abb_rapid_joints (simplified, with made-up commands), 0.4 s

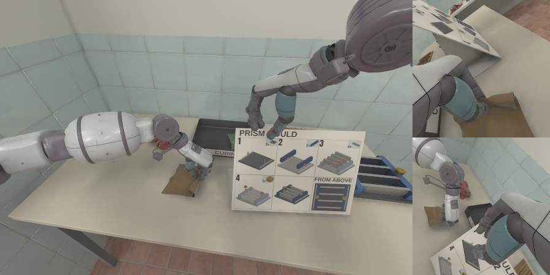R joints 134 60 -90 133 86 -65 39, 555 -106 342, 0 0 -100, 78 62 0, 25, tips 21 35 153, 29 81 155, 6 81 155. L joints 96 50 -85 111 96 -54 -37, 603 70 50, -1 0 -100, 1 100 0, 0, tips 21 -43 153, 26 -62 155, 9 -56 79. Torso joints 461. Base. Head 6 40. Camera 211 8 589, 76 7 -64, 10 -100 0
T_ROB_R: MoveAbsJ [134.3,59.8,-90.4,132.7,86.0,-65.4,39.0], v10, fine, tool0;
T_ROB_R: g_MoveTo 25.1;
T_ROB_R: Set_thumb [21.4,35.2,152.9];
T_ROB_R: Set_index [29.4,80.8,154.5];
T_ROB_R: Set_middle [5.9,80.6,154.5];
T_ROB_L: MoveAbsJ [95.6,49.8,-84.6,111.0,96.4,-54.4,-36.9], v10, fine, tool0;
T_ROB_L: g_MoveTo 0.0;
T_ROB_L: Set_thumb [21.1,-43.4,153.1];
T_ROB_L: Set_index [25.9,-62.4,154.5];
T_ROB_L: Set_middle [8.6,-56.0,78.8];
Set_torso [460.5];
Set_base [0.0,0.0,0.0];
Set_head [5.6,40.1];

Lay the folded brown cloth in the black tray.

T_ROB_R: g_MoveTo 25.2;
T_ROB_R: Set_thumb [21.5,35.0,153.0];
T_ROB_R: Set_index [29.4,81.2,154.8];
T_ROB_R: Set_middle [5.7,81.1,155.1];
T_ROB_L: MoveAbsJ [95.7,49.7,-84.7,111.3,94.2,-53.2,-32.9], v10, fine, tool0;
T_ROB_L: g_MoveTo 0.6;
T_ROB_L: Set_thumb [24.2,-72.2,142.3];
T_ROB_L: Set_index [30.2,-35.5,141.6];
T_ROB_L: Set_middle [8.7,-56.1,78.8];
Set_base [0.1,0.0,0.0];
